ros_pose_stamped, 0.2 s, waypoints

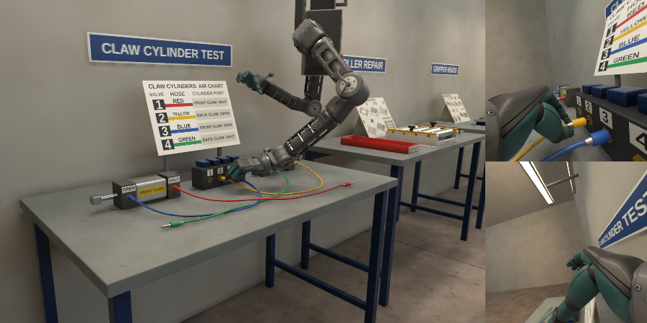R 300 118 395, -34 85 -41, 60 53 60, 96, tips 15 -12 123, 21 106 124, 4 106 125, -13 107 122. L 291 511 44, 69 1 -72, -48 -74 -47, 0, tips 15 -34 124, 16 -55 126, 7 -43 74, -10 -40 66. Base. Camera -112 1824 413, 25 -94 -21, -97 -26 1
right_pose: {position: {x: 0.3000, y: 0.1178, z: 0.3949}, orientation: {x: -0.196, y: -0.817, z: -0.442, w: 0.313}}
right_gripper: {position: 0.0960}
right_thumb: {thumb_x: 0.0150, thumb_y: -0.0121, thumb_z: 0.1231}
right_index: {index_x: 0.0211, index_y: 0.1057, index_z: 0.1242}
right_middle: {middle_x: 0.0040, middle_y: 0.1064, middle_z: 0.1253}
right_ring: {ring_x: -0.0125, ring_y: 0.1067, ring_z: 0.1216}
left_pose: {position: {x: 0.2912, y: 0.5114, z: 0.0437}, orientation: {x: -0.866, y: 0.332, z: -0.346, w: 0.141}}
left_gripper: {position: 0.0000}
left_thumb: {thumb_x: 0.0151, thumb_y: -0.0344, thumb_z: 0.1242}
left_index: {index_x: 0.0161, index_y: -0.0550, index_z: 0.1256}
left_middle: {middle_x: 0.0065, middle_y: -0.0432, middle_z: 0.0738}
left_ring: {ring_x: -0.0098, ring_y: -0.0402, ring_z: 0.0660}
base: {forward: 0.0000, left: 0.0000, turn_left: 0.000}

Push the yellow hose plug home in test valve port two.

right_pose: {position: {x: 0.3000, y: 0.1177, z: 0.3949}, orientation: {x: -0.197, y: -0.817, z: -0.442, w: 0.313}}
right_thumb: {thumb_x: 0.0149, thumb_y: -0.0120, thumb_z: 0.1231}
right_index: {index_x: 0.0211, index_y: 0.1056, index_z: 0.1243}
right_middle: {middle_x: 0.0039, middle_y: 0.1063, middle_z: 0.1253}
right_ring: {ring_x: -0.0126, ring_y: 0.1067, ring_z: 0.1216}
left_pose: {position: {x: 0.2913, y: 0.5111, z: 0.0435}, orientation: {x: -0.866, y: 0.332, z: -0.346, w: 0.140}}
left_gripper: {position: 0.0003}
left_thumb: {thumb_x: 0.0171, thumb_y: -0.0546, thumb_z: 0.1172}
left_index: {index_x: 0.0201, index_y: -0.0350, index_z: 0.1172}
left_middle: {middle_x: 0.0065, middle_y: -0.0432, middle_z: 0.0713}
left_ring: {ring_x: -0.0098, ring_y: -0.0402, ring_z: 0.0635}
